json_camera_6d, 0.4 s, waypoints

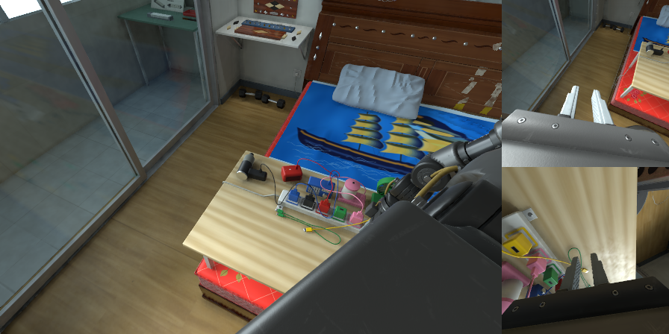R 352 209 759, -30 70 64, -51 46 -73, 21. L -568 184 446, -2 -17 99, 97 22 5, 25. Base. Head -35 48. Camera 1602, 0 -67 -74
{"right": {"position": [0.352, 0.209, 0.759], "rotation": [0.809, 0.545, -0.223, -0.508, 0.455, -0.731], "gripper": 0.021}, "left": {"position": [-0.568, 0.184, 0.446], "rotation": [0.228, -0.961, -0.159, 0.974, 0.222, 0.055], "gripper": 0.025}, "base": [0.000, 0.000, 0.000], "head": [-0.611, 0.837]}

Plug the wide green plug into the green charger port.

{"right": {"position": [0.273, 0.223, 0.836], "rotation": [0.701, 0.664, -0.260, -0.687, 0.532, -0.495], "gripper": 0.021}, "left": {"position": [-0.568, 0.184, 0.446], "rotation": [0.230, -0.960, -0.161, 0.973, 0.224, 0.056], "gripper": 0.025}, "base": [0.000, 0.000, 0.000], "head": [-0.610, 0.837]}
